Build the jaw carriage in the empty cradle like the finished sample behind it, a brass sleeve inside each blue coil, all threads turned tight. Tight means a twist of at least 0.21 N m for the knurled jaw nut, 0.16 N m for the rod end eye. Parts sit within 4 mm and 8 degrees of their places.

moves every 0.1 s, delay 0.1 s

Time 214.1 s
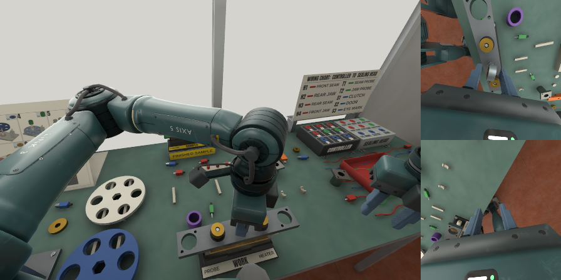C536 R588582294500600500582500443039e634528235 L518584294500600500521500598043e449536324

hold
L500500501500496500500
L500500501500475500500
L500500500500453500500
L500500500500442500500e498493500
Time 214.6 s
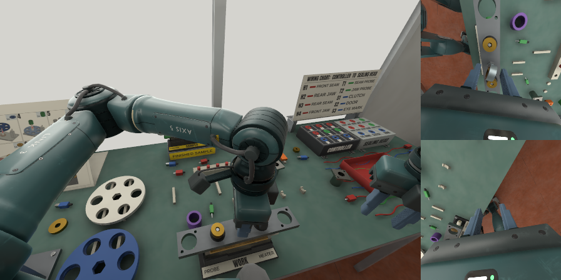C536 R588582294500600500582500443039e634528235 L518584294500600500476500597043e449535324

L500500500500439500500
L500500500500438500500
L500500500500439500500
L500500500500439500500
L500500500500439500500e499491499
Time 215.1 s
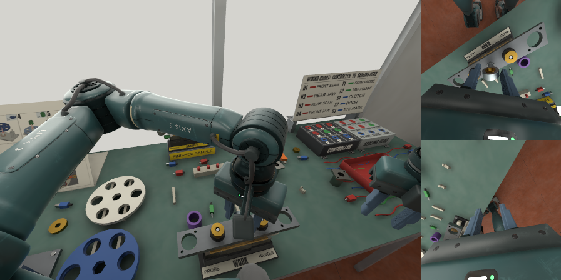C536 R588582294500600500582500443039e634528235 L518584294500600500402500521043e448532324

L500500500500439500500
L500499500500440500500
L500499500500440500500
L500500500500439500500
L500501500500439500500
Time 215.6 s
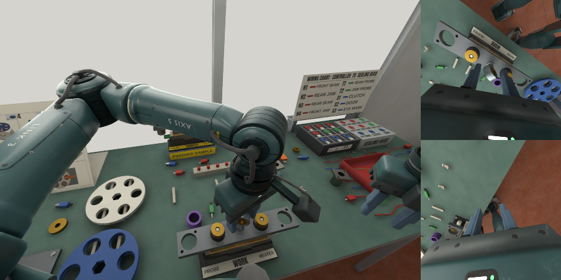C536 R588582294500600500582500443039e634528235 L518584294500600500429499429043e448528324

L500500500500439500500
L500500500500439500500e499489498
L500500500500440500500
L500500500500440500500
L500500500500440500500
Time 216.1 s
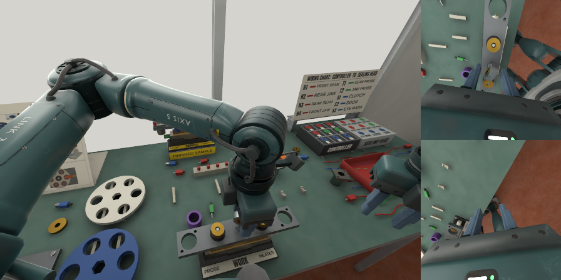C536 R588581294500600500582500443039e634528235 L518584294500600499542500409043e448523323

L500500500500439500500
L500499500500439500500
L500500500500439500500
L500500500500439500500e501485496
L500500500500440500500
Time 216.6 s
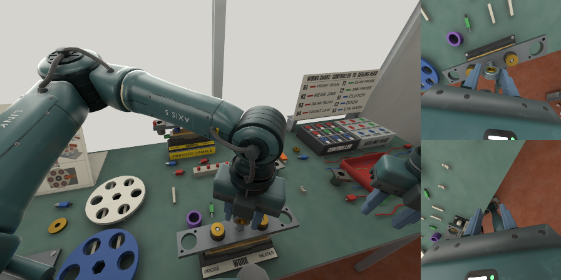C536 R588581295500600500582500443039e634528235 L518584294500600500600500498043e448518321

L500500500500439500500
L500500499500440500500
L500500499499443500460
L500500500499464500460
L500500501500486500460
